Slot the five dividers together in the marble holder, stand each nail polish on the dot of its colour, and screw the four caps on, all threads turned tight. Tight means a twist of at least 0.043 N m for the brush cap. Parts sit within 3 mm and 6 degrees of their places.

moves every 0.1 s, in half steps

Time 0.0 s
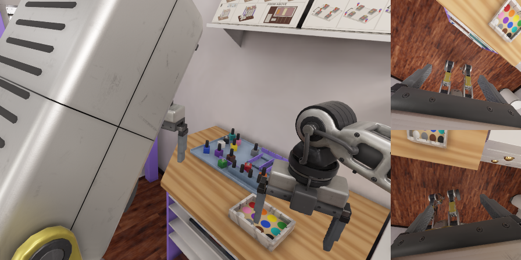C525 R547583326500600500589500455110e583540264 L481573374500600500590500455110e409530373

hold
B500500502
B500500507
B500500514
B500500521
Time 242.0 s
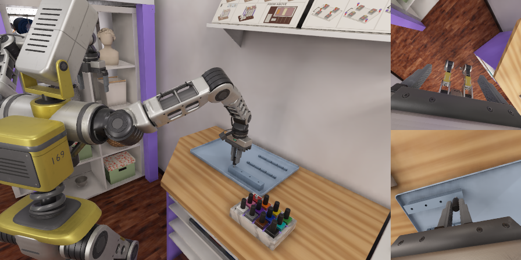C525 R551636467499600500437499578016e516539420 L389574502500600500598500480110e320530483

R508468467500454500500
R512482449500430500500
R515484439500412500500
R515486436500402500500
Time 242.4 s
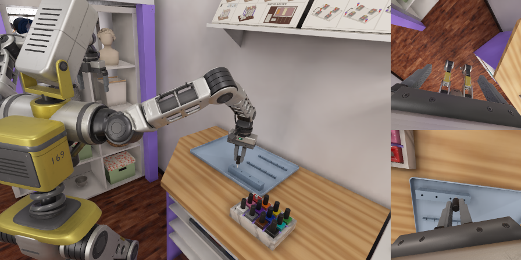C525 R553631457500600501408499540016e518538407 L389574502500600500598500480110e320530483

R515490439499400498500e505504436
R513492440499398498500e501502444
R514492442500398500500e498504447
R514492442500398500500
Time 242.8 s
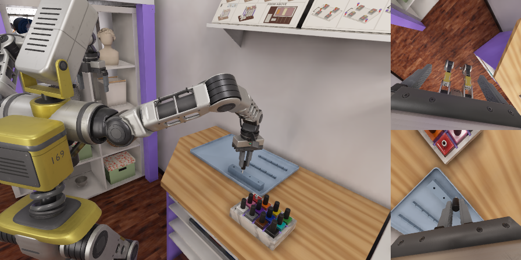C525 R556628445500600501406500466016e518539394 L389574502500600500598500480110e320530483

R513492443500398500500
R514492445499398498500
R515494444499400498500
R516496441498400501500
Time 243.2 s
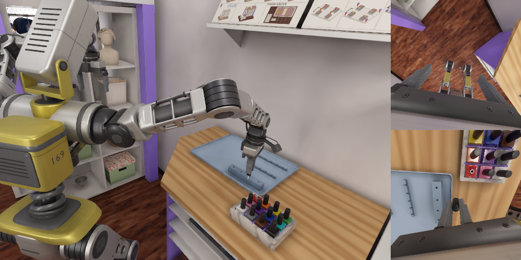C525 R559627432500600501454501411016e517539384 L389573502500600500598500480110e320530483

R515496439498398501500
R515498436500400500500
R515502436499406498500
R513510448499426498500
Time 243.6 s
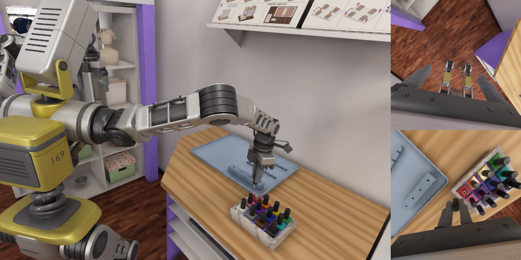C525 R562627419500600500525500403016e514540375 L389573502500600500598500480110e320530483

R510516463500448500500
R506512481500472500500
hold
hold
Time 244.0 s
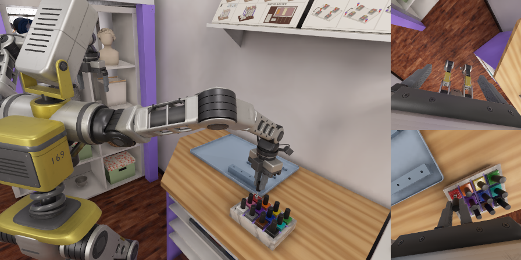C525 R563629414500600500547500412016e514542373 L389573502500600500598500480110e320530483

hold
R498500501
R498504504
R498508504
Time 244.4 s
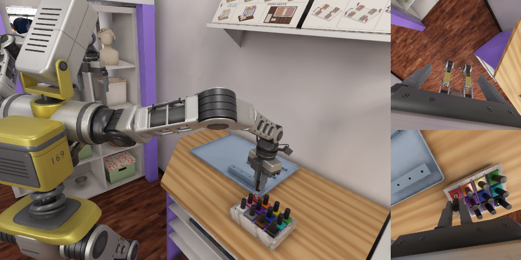C525 R563630414500600500547500412016e514542373 L389573502500600500598500480110e320530483

R500510503
R500512500
R500512500
R500512500
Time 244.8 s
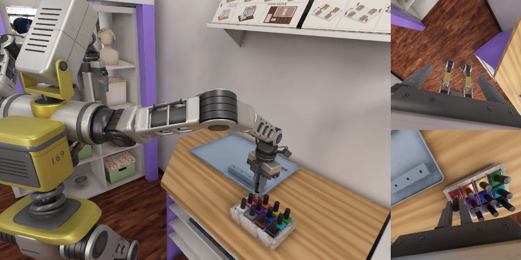C525 R563632414500600500547500412016e514543374 L389573502500600500598500480110e320530483

R500512500
R500512500
R500510500
R500510500
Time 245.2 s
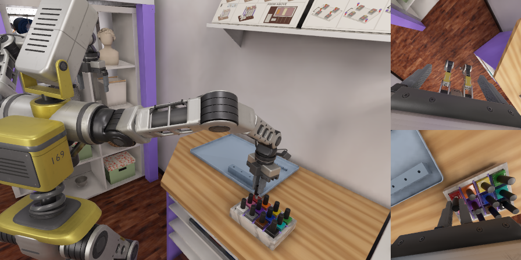C525 R563634415500600500547500412016e515544374 L389573502500600500598500480110e320530483

R500512500
R500512500
R500512500
R500512500
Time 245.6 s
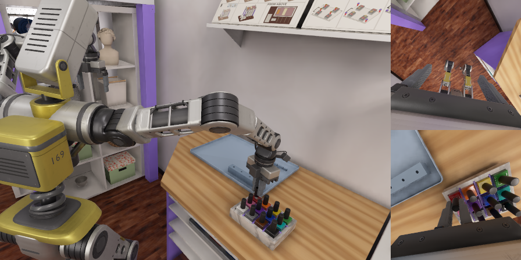C525 R563636414500600500547500412016e516544375 L389573502500600500598500480110e320530483

R500514500
R500510500
R500500500
hold
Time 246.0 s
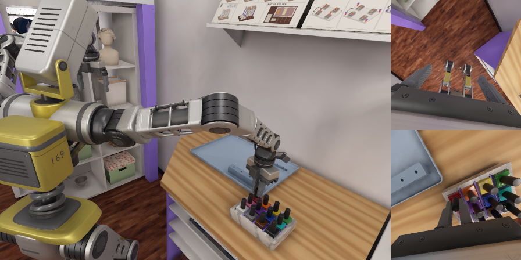C525 R563637415500600500547500412016e516545375 L389574502500600500598500480110e320530483

hold
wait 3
R500500500500512500500
R500502500500548500500
R500502500500580500500
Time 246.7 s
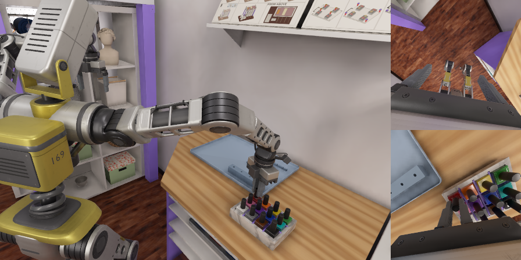C525 R563637415500600500533500406016e516544375 L389573502500600500598500480110e320530483

R500500500500594500500
R500500500500596500500
R500500500500596500500
R500500500500596500500
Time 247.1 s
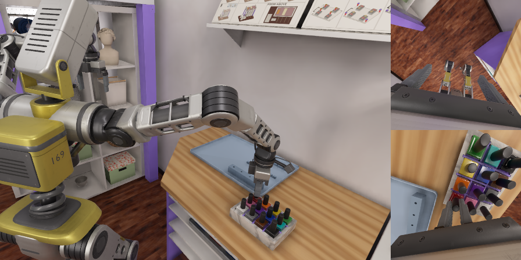C525 R563637414500600500465500407016e516541378 L389573502500600500598500480110e320530483

R500500500500598500500
R500500500500598500500
R500500500500596500500
R500500500501596502500
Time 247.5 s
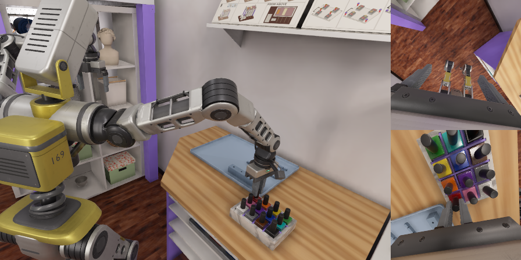C525 R563637414500600500412500453016e516539382 L389573502500600500598500480110e320530483

R500500500500596500500
R500500500500596500500
R500500500500596500500
R500500500500598500500
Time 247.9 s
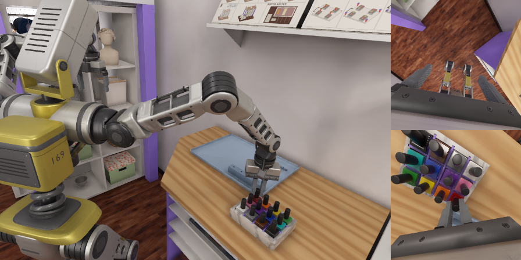C525 R563637414500600500403500523016e516536387 L389573502500600500598500480110e320530483

R500500500500598500500
R500500500500596500500
R500500500500596500500
R500500500500596500500
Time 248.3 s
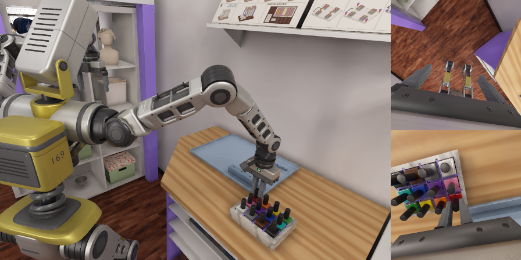C525 R563638414500600500442500581016e515533393 L389573502500600500598500480110e320530483

R500500500500596500500
R500500500500596500500
R500500500498596501500
R500500500498596501500
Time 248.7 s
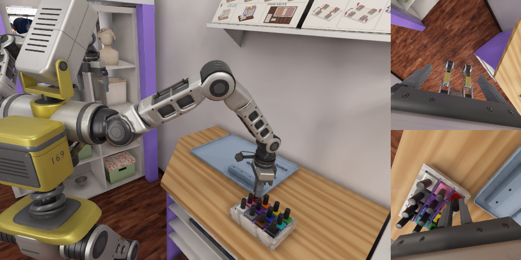C525 R563638414500600500510500600016e515531400 L389573502500600500598500480110e320530483

R500500500500596500500
R500500500500596500500
R500500500500596500500
R500500500500596500500
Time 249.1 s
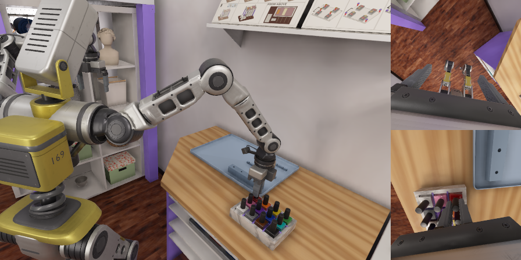C525 R563638414500600500573500569016e514530407 L389573502500600500598500480110e320530483

R500500500500596500500
R500500500498596501500
R500500500498596501500
R500500500500596500500
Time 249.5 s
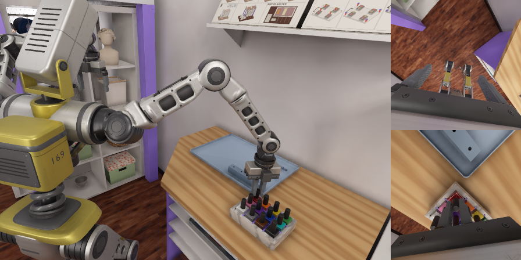C525 R563638414500600500600500504016e513531415 L389573502500600500598500480110e320530483

R500500500500596500500
R500502500500590500500
R500502500500556500500
R500500500500520500500
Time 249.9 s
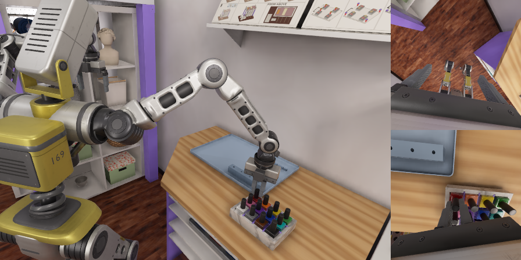C525 R563638414500600500585500447016e512532421 L389574502500600500598500480110e320530483

hold
hold
R500500500500500500510
R500500500500500500508
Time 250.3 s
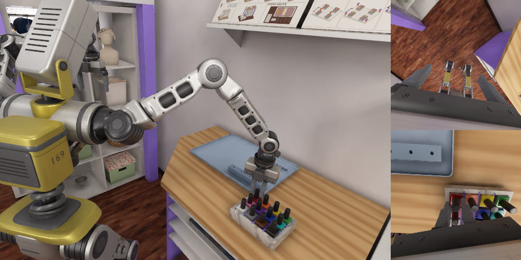C525 R563638415500600500584500446026e512532421 L389573502500600500598500480110e320530483

hold
hold
R500500500500494500500
R500500500500462500500
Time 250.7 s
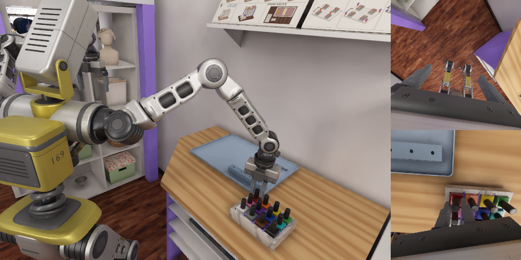C525 R563638414500600500587500450024e512532421 L389574502500600500598500480110e320530483

R500500500500426500500
R500500500500410500500
R500500500500406500500
R500502500500406500500
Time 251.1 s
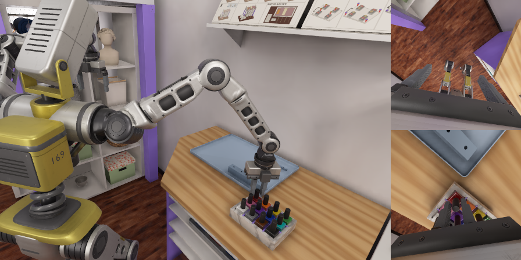C525 R563638414500600500599500514024e513531414 L389574502500600500598500480110e320530483

R500500500500406500500
R500500500500408500500
R500500500500408500500
R500500500500408500500
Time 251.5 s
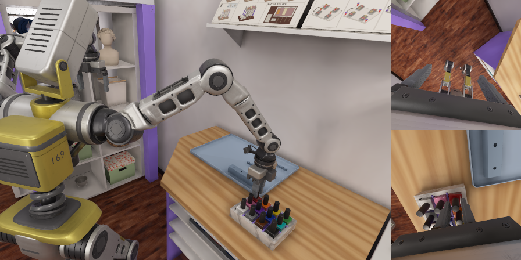C525 R563638414500600500567500574024e514531407 L389574502500600500598500480110e320530483

R500500500500406500500
R500500500502406499500
R500500500500408500500
R500500500500408500500
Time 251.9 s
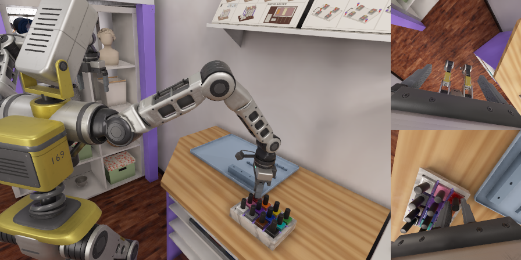C525 R563638414500600500504500600024e515532399 L389573502500600500598500480110e320530483

R500500500500408500500
R499500498500408500500
R499500498500408500500
R500500500500406500500
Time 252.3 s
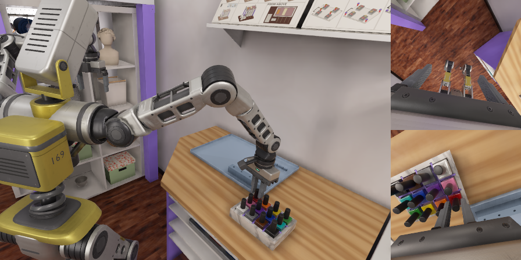C525 R563638414500600500440500580024e515534392 L389573502500600500598500480110e320530483

R501500502500406500500
R500500500500408500500
R500500500500408500500
R500500500501406502500
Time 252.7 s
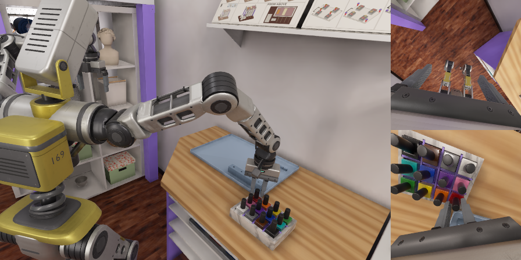C525 R563638414500600500403500522024e516536386 L389573502500600500598500480110e320530483

R500500500501406502500
R500500500500408500500
R500500500500408500500
R500500500500406500500
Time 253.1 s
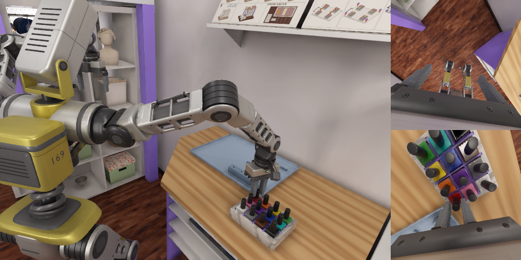C525 R563638414500600500411500455024e516540381 L389574502500600500598500480110e320530483

R500500500500406500500
R500500500500406500500
R500500500500424500487
R500500500500462500500
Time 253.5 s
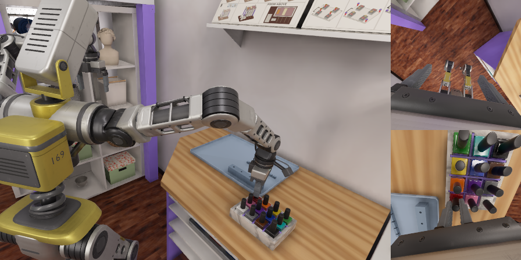C525 R563638414500600500452500413016e516542378 L389573502500600500598500480110e320530483

R498502501500490500500
hold
R500500500500518500493
R500500500500556500500
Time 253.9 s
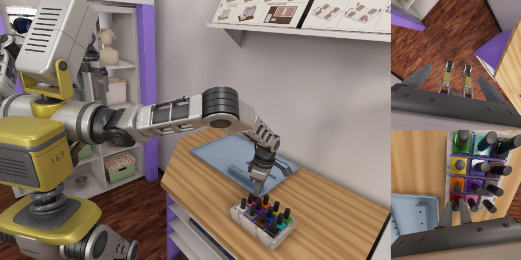C525 R563638414500600500444500417016e516542378 L389573502500600500598500480110e320530483

R500500500500584500504
R500500500500594500500
R500500500500596500500
R500500500500596500500
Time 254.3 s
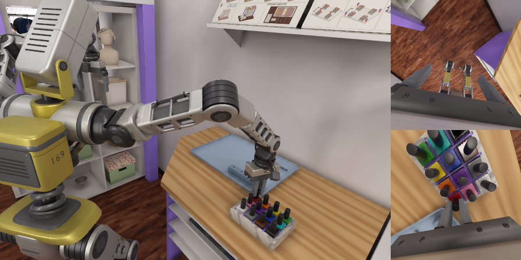C525 R563638414500600500404500472016e516540381 L389573502500600500598500480110e320530483

R500502500500596500500
R500500500500596500500
R500500500500596500500
R500500500500596500500
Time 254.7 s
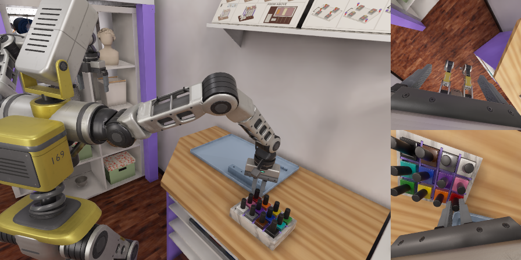C525 R563638414500600500409500542016e516537386 L389573502500600500598500480110e320530483

R500500500500596500500
R500500500500596500500
R500500500500596500500
R500500500500596500500
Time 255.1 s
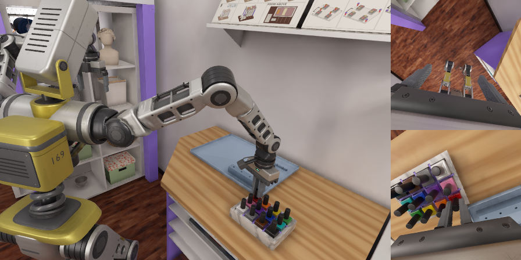C525 R563638414500600500459500591016e515534391 L389573502500600500598500480110e320530483

R500500500500596500500
R500500500500596500500
R501500502500596500500
R500500500500596500500
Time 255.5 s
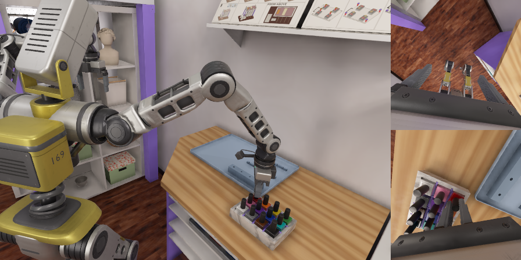C525 R563638414500600500529500596016e515532398 L389573502500600500598500480110e320530483

R500500500500596500500
R500500500500596500500
R500500500500594500500
R500500500500594500500
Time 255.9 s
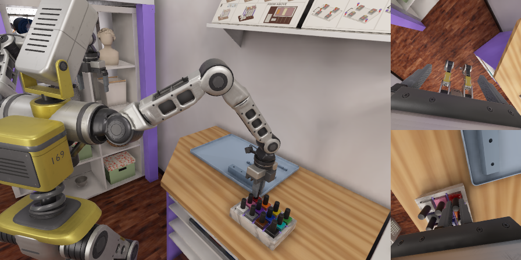C525 R563638414500600500584500554016e514531406 L389573502500600500598500480110e320530483

R500500500500596500500
R500500500500596500500
R500500500500596500500
R500500500498596501500
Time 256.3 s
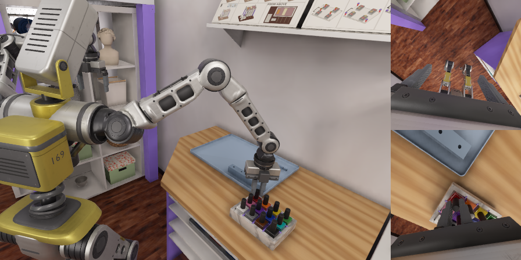C525 R563638415501600500599499486017e513531413 L389573502500600500598500480110e320530483

R500500500500596503500
R500500500500596500500
R499500498500598500500
R499502498500598500500
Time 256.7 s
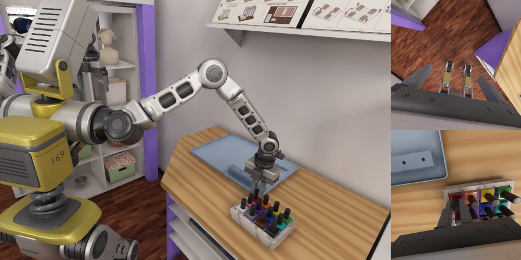C525 R563638414500600500565500424017e512532421 L389573502500600500598500480110e320530483

R500502500500596500500
R500500500500596500500
R500500500500584500500
R500500500500548500500
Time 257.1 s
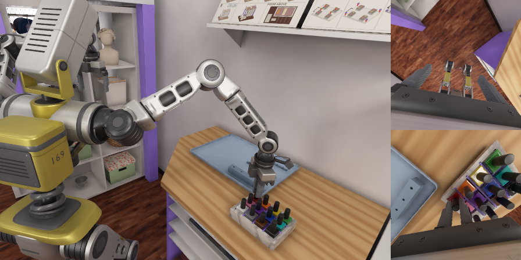C525 R563638414500600500508500400017e511535428 L389574502500600500598500480110e320530483

R500500500500516500500
hold
hold
R500500500500488500500
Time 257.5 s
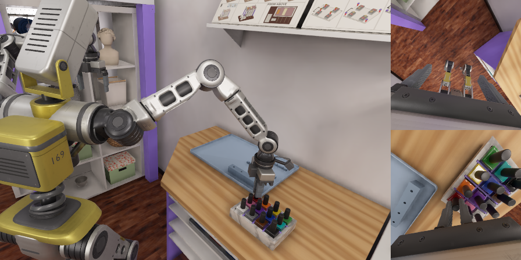C525 R563638414500600500506500400016e511535429 L389573502500600500598500480110e320530483

R500498500500478500500
R500498500500484500500
R500500500500494500510
R500500500500498500508
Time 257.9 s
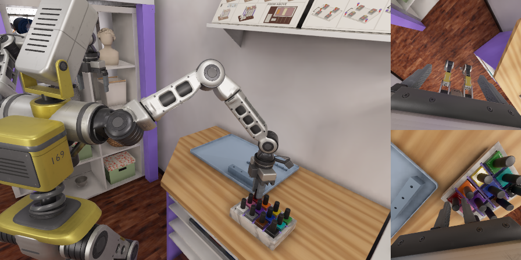C525 R563638414500600500515500401026e511535428 L389573502500600500598500480110e320530483

hold
hold
R500496500
R500474500
